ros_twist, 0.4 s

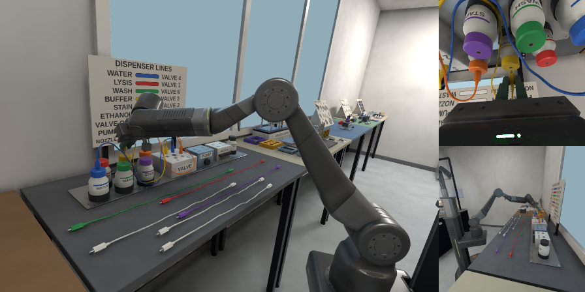R 853 -107 144, 60 -38 -71, 53 85 -1, 14. Base. Camera 370 615 410, 19 -94 -28, -97 -22 9

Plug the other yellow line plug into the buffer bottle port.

twist: {linear: {x: 0.001, y: -0.004, z: -0.031}, angular: {x: 0.00, y: 0.00, z: 0.00}}
gripper: {position: 0.000}
cmd_vel: {linear: {x: 0.000, y: 0.000}, angular: {z: 0.000}}
